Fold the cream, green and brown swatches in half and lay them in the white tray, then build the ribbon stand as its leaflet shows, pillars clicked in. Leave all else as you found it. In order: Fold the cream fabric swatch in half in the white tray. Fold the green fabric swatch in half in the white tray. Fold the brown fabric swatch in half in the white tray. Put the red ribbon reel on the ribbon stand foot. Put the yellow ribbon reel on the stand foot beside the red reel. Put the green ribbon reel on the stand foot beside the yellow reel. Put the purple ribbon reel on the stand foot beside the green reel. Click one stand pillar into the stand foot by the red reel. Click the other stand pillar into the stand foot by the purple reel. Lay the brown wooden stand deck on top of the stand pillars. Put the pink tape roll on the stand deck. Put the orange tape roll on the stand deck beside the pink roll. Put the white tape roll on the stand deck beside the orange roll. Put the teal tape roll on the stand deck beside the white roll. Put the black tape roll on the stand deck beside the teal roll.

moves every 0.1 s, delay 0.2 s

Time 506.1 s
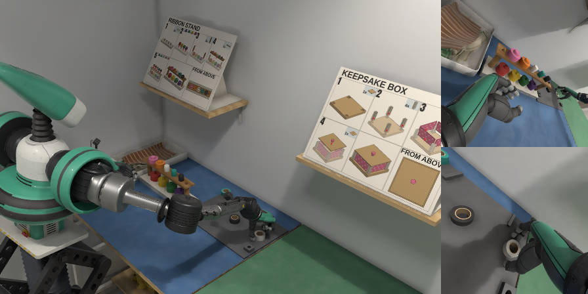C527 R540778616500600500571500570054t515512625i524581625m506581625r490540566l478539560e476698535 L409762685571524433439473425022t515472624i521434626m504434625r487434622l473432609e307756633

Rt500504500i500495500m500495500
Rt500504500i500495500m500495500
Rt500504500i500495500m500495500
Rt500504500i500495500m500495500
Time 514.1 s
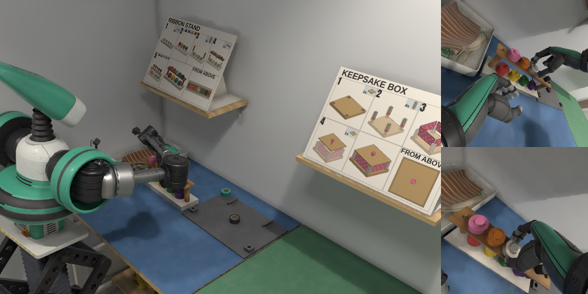C527 R447753694500600501569500573039t515518625i524572626m506573625r490543556l478542550e464700596 L409762685571524433439473425022t515472624i521434626m504434625r487434622l473432609e307756633

Rt500493500i500508500m500507500r500500503l500499503
Rt500495500r500499504
Rr500498507l501498506
Rl501499503
Rr500500504
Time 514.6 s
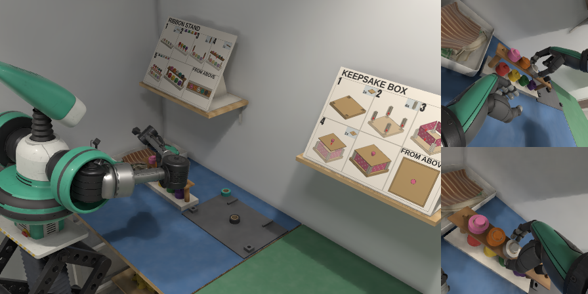C527 R447753694500600501569500573051t515513625i524580626m506579625r490542559l478541553e464700596 L409762685571524433439473425022t515472624i521434626m504434625r487434622l473432609e307756633

Rr500500502l500500502
Rr500500502
hold
Rr500500502l500500502
Rr500499501
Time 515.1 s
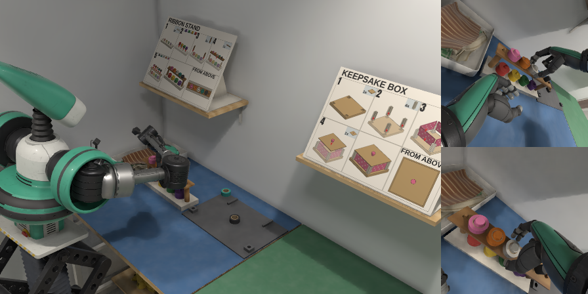C527 R447753694500600501569500573052t515513625i524581626m506580625r490541566l478540558e464700596 L409762685571524433439473425022t515472624i521434626m504434625r487434622l473432609e307756633

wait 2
R500489500t500499500i500502500m500502500
R501480499e503488500
R509475491499500499500m500502500
R518480481t500499500
R528487472
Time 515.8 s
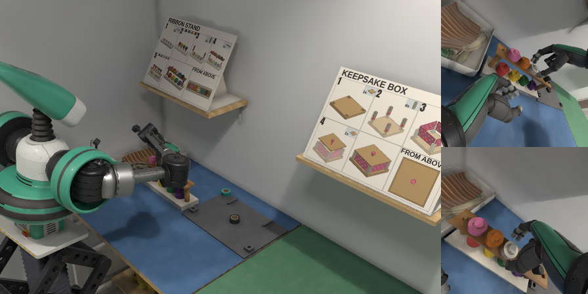C527 R447748694500600501569499573055t515512625i524582626m506582625r490540566l478540559e466696595 L409762685571524433439473425022t515472624i521434626m504434625r487434622l473432609e307756633

R534495466
R536499463
R536500463e518496457
R536500464e515494457
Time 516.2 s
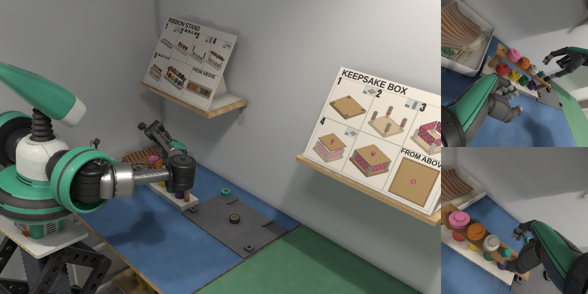C527 R459743682501600500569500573056t515512625i524582626m506582625r490540566l478540559e474696581 L409762685571524433439473425022t515472624i521434626m504434625r487434622l473432609e307756633

R537501465500500500500e512494457
R537506473e507499466
R538513483500501500500
R539522496500502500500
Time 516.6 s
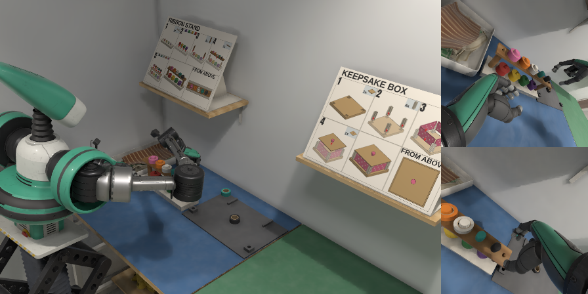C527 R473744668500600500569500573056t515512625i524582626m506582625r490540566l478540559e479694564 L409762685571524433439473425022t515472624i521434626m504434625r487434622l473432609e307756633

R539528505500503500500
R538529514
R536526521
R532523529500501499500
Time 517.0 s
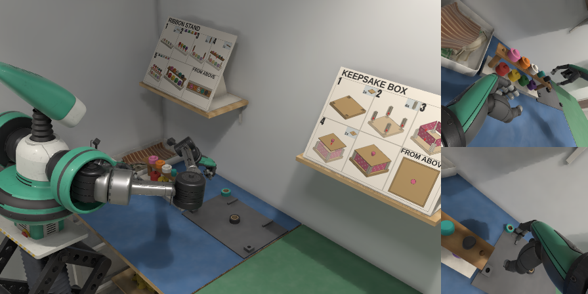C527 R489753666500600500571500571056t515512625i524582626m506582625r490540566l478540559e478697564 L409762685571524433439473425022t515472624i521434626m504434625r487434622l473432609e307756633

R530521535e488507540
R528520539
R527519538
R518520527
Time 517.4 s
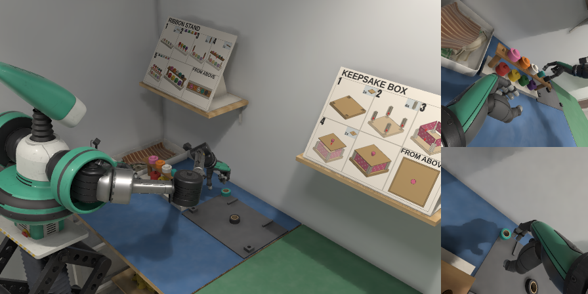C527 R502762678500600499571501570056t515511625i524582626m506582625r490540566l478540559e473701579 L409762685571524434439473425022t515472624i521434626m504434625r487434622l473432609e307756633

R509519514
R502513505
hold
hold
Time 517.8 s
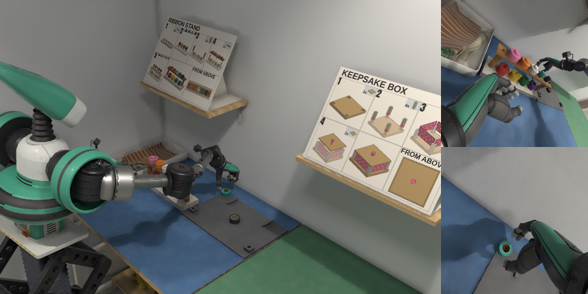C527 R509770687500600499571501570056t515512625i524582626m506582625r490540566l478540559e467704590 L409762685571524433439473425022t515472624i521434626m504434625r487434622l473432609e307756633

hold
hold
hold
hold
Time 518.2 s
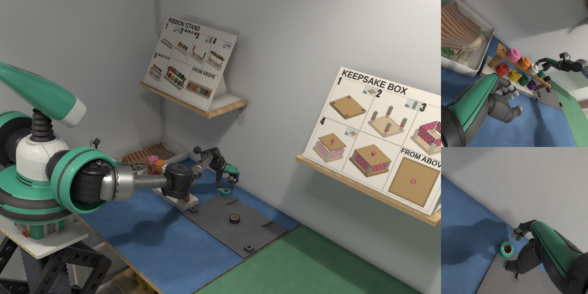C527 R509770688500600500571500570056t515511625i524582626m506582625r490540566l478540559e467705590 L409762685571524433439473425022t515472624i521434626m504434625r487434622l473432609e307756633

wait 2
R500503500
R501507501
R501513501
R501516502
R500515501
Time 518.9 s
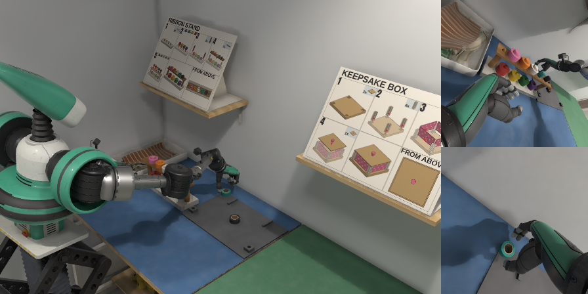C527 R509773688500600500571500570056t515512625i524582626m506582625r490540566l478540559e466706591 L409762685571524433439473425022t515472624i521434626m504434625r487434622l473432609e307756633

R500510501
R500505500
R500502500
hold
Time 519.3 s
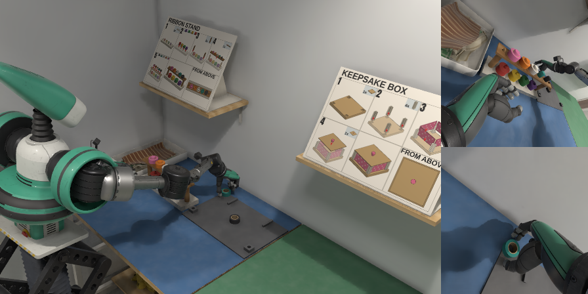C527 R509778688500600500571500570056t515511625i524582626m506582625r490540566l478540559e464708593 L409762685571524433439473425022t515472624i521434626m504434625r487434622l473432609e307756633

hold
Rt500505500i500495500m500495500
hold
Rt500505500i500495500m500495500
Rt500504500i500495500m500495500
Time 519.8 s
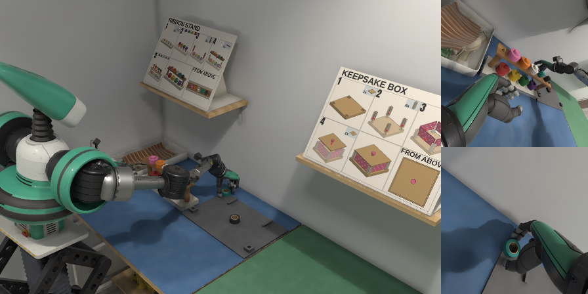C527 R509778688500600500571500570049t515515625i524579626m506579625r490540566l478540559e464708593 L409762685571524433439473425022t515472624i521434626m504434625r487434622l473432609e307756633

Rt500504500i500494500m500495500
Rt500504500i500494500m500495500
Rt500504500i500494500m500495500
Rt500501500i500499500m500495500
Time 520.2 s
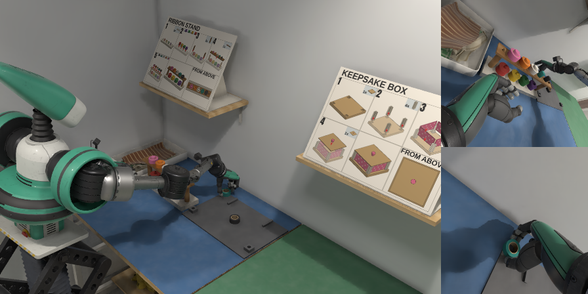C527 R509778688500600500571500570039t515519625i524573626m506573625r490540566l478540559e464708593 L409762685571524433439473425022t515472624i521434626m504434625r487434622l473432609e307756633

Rt500500499m500495500
Rt500506499i499496499m500499499
Rt501514497i499493498m500497498r500501498l501500498
Rt501515498i499493499m500496498r500500497
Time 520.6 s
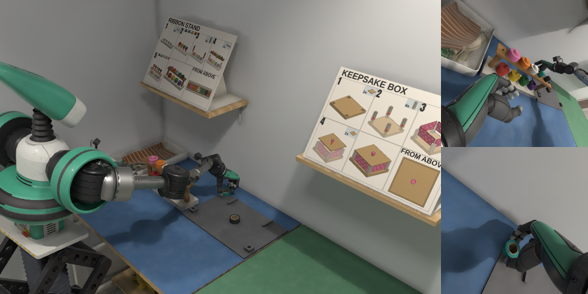C527 R509778688500600500571500570037t515518624i524571626m506570626r490540566l478540559e464708593 L409762685571524433439473425022t515472624i521434626m504434625r487434622l473432609e307756633

Ri499493499l501500497
Rm500495499r500500497
Ri499492498m500494498r500500497l500500498
Rt501513497l500500498
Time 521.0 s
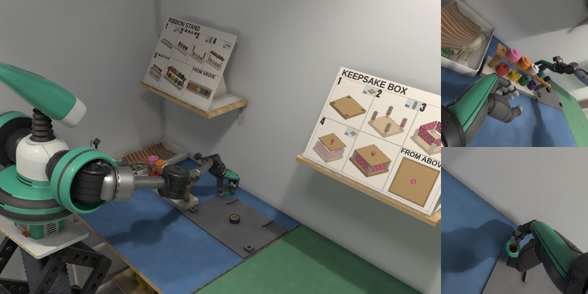C527 R509778688500600500571500570035t515521624i524571626m506570625r490540563l479540556e464708593 L409762685571524433439473425022t515472624i521434626m504434625r487434622l473432609e307756633

Rt501514497r500500497l500500498
R500498500i499492498l500501498
R500489500t501515497r500501497l500501498
R499479498i499491498l500501498
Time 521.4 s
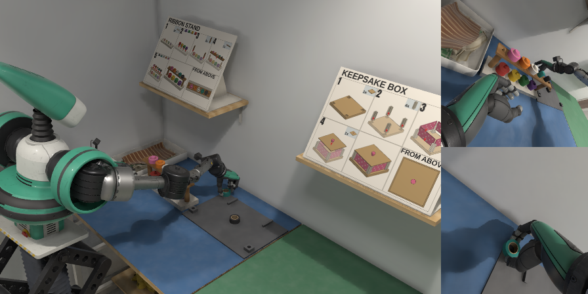C527 R509778688500600500571500570035t515520624i524570625m506570625r491540559l479540554e464708593 L409762685571524433439473425022t515472624i521434626m504434625r487434622l473432609e307756633

R493473486t501516497m500494498l500501498e521486473
R486473470500499501500r499501499e528485456
R482476458500498501500t502518496i499490498m499493498r499501499l500501499e528486445
R480477454500497501500e522488445
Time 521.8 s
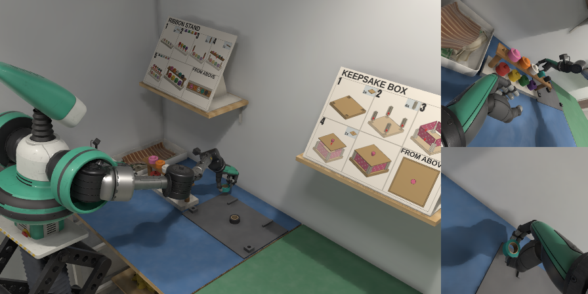C527 R507769683501600500571499570034t515521624i524570625m507570625r490541557l478541551e471703583 L409762685571524433439473426022t515472624i521434626m504434625r487434622l473432609e307756633

R477477457r500501499e515488450
R474473463m500493498e510487458
R471467472499499501500
R469463479
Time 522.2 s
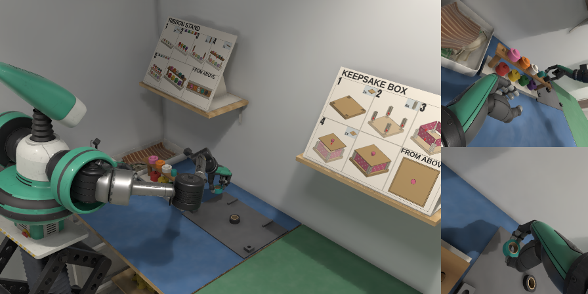C527 R498759666501600501569499572034t515521624i524570625m506570625r490542556l478542551e478698562 L409762685571524433439473425022t515472624i521434626m504434625r487434622l473432609e307755633

R468462487
R465467494
R461477509
R457488524e498497531
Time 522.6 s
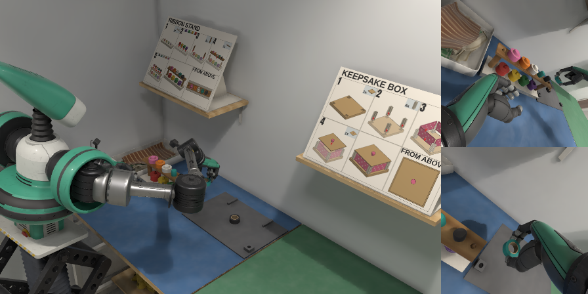C527 R485745660500600501569499572034t515521624i524570625m506570625r490542556l478542551e479694556 L409762685571524433439473425022t515472624i521434626m504434625r487434622l473432609e307756633

R456496533e495499542
R459498536e491501545
R460499538e487503547
R462501537e485503544
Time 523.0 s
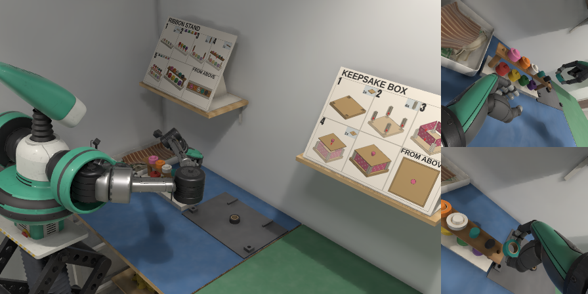C527 R468742671500600500569500572034t515521624i524570625m506570625r490542556l478542551e477694570 L409762685571524433439473425022t515472624i521434626m504434625r487434622l473432609e307756633

R469506529
R480508521
R490507510
hold
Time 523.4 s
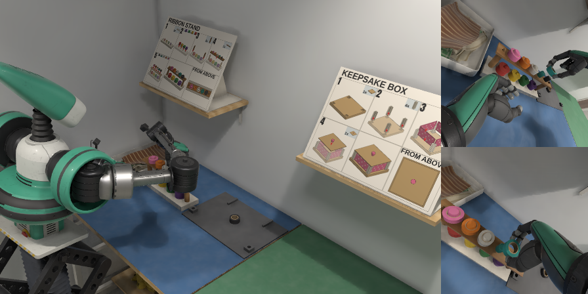C527 R456744684500600500569500572034t515521624i524570625m506570625r490542556l478542551e472695585 L409762685571524433439473425022t515472624i521434626m504434625r487434622l473432609e307756633

hold
R500499500
hold
hold
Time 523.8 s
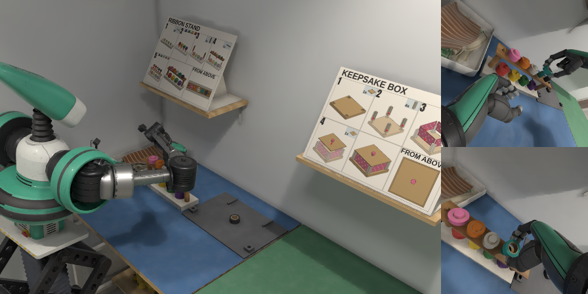C527 R455745684500600500569500572034t515521624i524570625m506570625r490542556l478542551e471696586 L409762685571524433439473425022t515472624i521434626m504434625r487434622l473432609e307756633

hold
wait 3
R500502500
R501504500501500500500
R501505499
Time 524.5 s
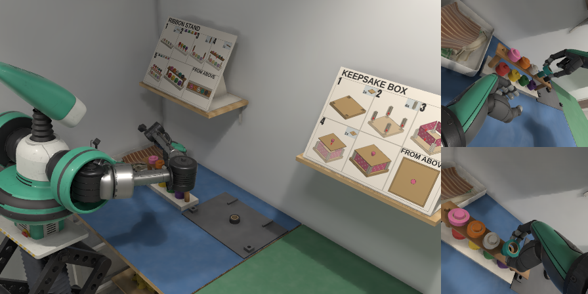C527 R455745685500600500569500573034t515521624i524570625m506570625r490542556l478542551e471696586 L409762685571524433439473425022t515472624i521434626m504434625r487434622l473432609e307756633

R501504499
R500505499
R500505500
R500505500
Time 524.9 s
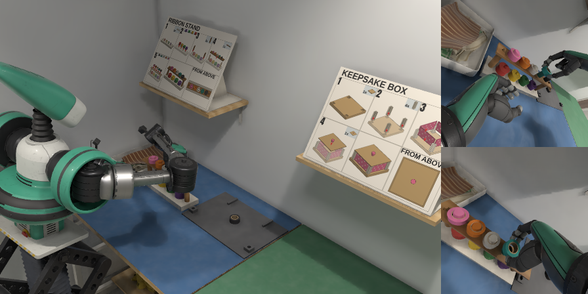C527 R455746684500600501569499573034t515521624i524570625m506570625r490542556l478542551e471697586 L409762685571524433439473425022t515472624i521434626m504434625r487434622l473432609e307756633

R500504500
hold
hold
hold
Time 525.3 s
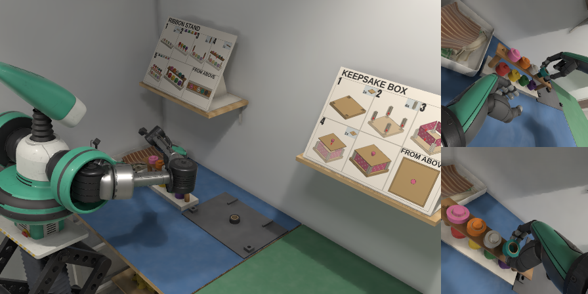C527 R455749684500600501569499573034t515521624i524570625m506570625r490542556l478542551e471698586 L409762685571524433439473425022t515472624i521434626m504434625r487434622l473432609e307756633

R500502500
R500505500
R500508499
R500509499
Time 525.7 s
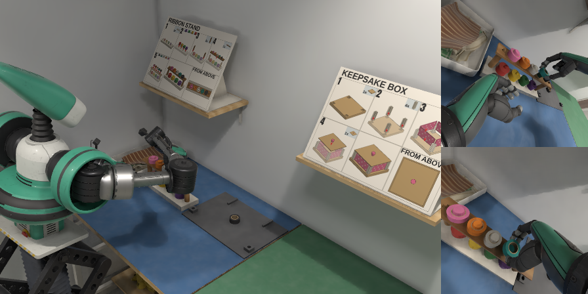C527 R455750684500600501569499573034t515521624i524570625m506570625r490542556l478542551e471698586 L409762685571524433439473425022t515472624i521434626m504434625r487434622l473432609e307756633

R500508500
R499506500
R499503500
hold
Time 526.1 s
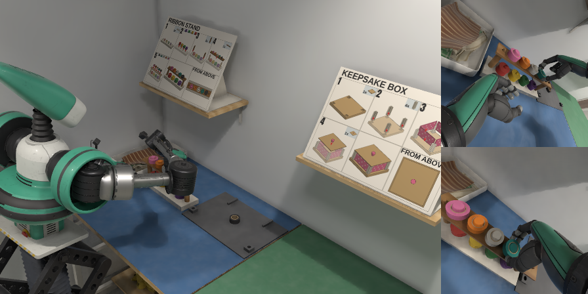C527 R455753684500600501569499573034t515521624i524570625m506570625r490542556l478542551e471700586 L409762685571524433439473425022t515472624i521434626m504434625r487434622l473432609e307756633

hold
Rt502513497i499492498m500495498r500501500
Rt501504500i500497500m500498500
R500500500t500499500i500501500m500501500r500499500
Rt500499500i500502500m500502500r500499500
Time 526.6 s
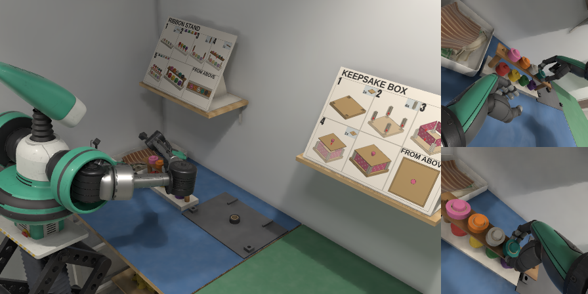C527 R455753684500600501569499573035t515521624i524571625m506570625r490543556l478542551e471700586 L409762685571524433439473425022t515472624i521434626m504434625r487434622l473432609e307756633

Rt500499500i500502500m500502500
Rt500498500i500502500m500503500
Rt500495500i500506500m500506500r500500501l500499501
Rt500494500i500508500m500508500r500498503l500500503
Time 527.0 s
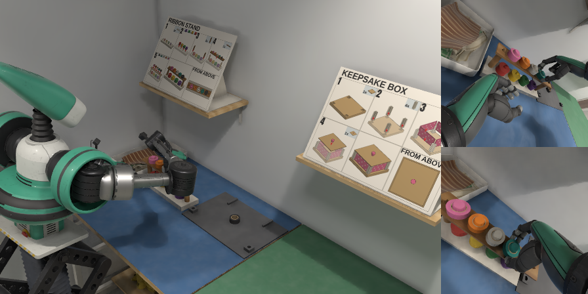C527 R455753684500600501569499573039t515518625i524573626m506572625r490542556l478542551e471700586 L409762685571524433439473425022t515472624i521434626m504434625r487434622l473432609e307756633

Rt500496500r500499506l500499504
Ri500503500l501497504
Rr500500503l501498505
Rr500500502l500500503
